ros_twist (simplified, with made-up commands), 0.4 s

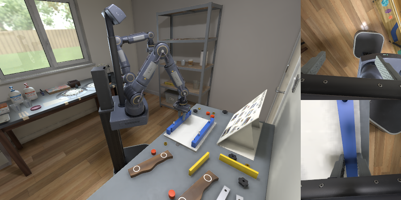R 400 -250 57, 0 0 -100, -59 81 0, 25. L 311 319 414, 0 0 -100, 0 -100 0, 110. Base. Camera 20 -1053 653, 16 88 -44, 98 -21 -6

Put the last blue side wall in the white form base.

right_twist: {linear: {x: 0.001, y: -0.001, z: -0.014}, angular: {x: 0.00, y: 0.00, z: 0.00}}
right_gripper: {position: 0.040}
left_twist: {linear: {x: -0.001, y: 0.000, z: 0.000}, angular: {x: 0.00, y: 0.00, z: 0.00}}
left_gripper: {position: 0.110}
cmd_vel: {linear: {x: 0.000, y: 0.000}, angular: {z: 0.000}}
